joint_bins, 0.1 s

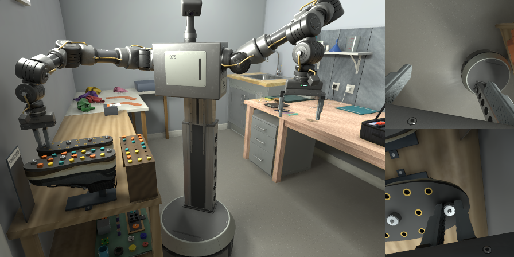R joints 100 35 -118 61 -75 18 76, 627 -420 201, 0 0 -100, 65 -76 0, 16. L joints -12 122 5 120 -66 23 130, 366 516 328, 0 0 -100, 0 -100 0, 110. Torso joints 803. Base. Camera 1236 421 569, -89 -31 -34, -33 95 -1

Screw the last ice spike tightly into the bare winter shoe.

128 128 128 128 128 128 171 16 128 128 128 128 128 128 128 255 128 128 128 128
